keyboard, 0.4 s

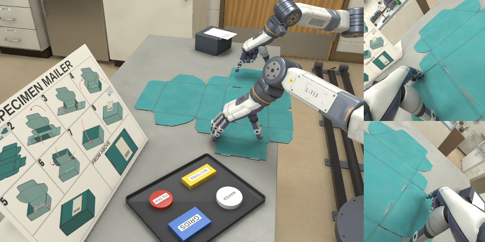R 257 555 1127, 11 99 -2, -97 11 23, 72, tips 15 -12 123, 15 105 124, 6 44 75, -10 40 66, -21 39 60. L 155 575 766, 8 100 -2, 97 -9 -23, 96, tips 15 12 123, 21 -106 124, 4 -106 125, -13 -107 122, -28 -104 102. Base. Camera 1374, 0 57 82, 100 0 0

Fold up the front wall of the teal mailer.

R> a29 f23 w4 x1
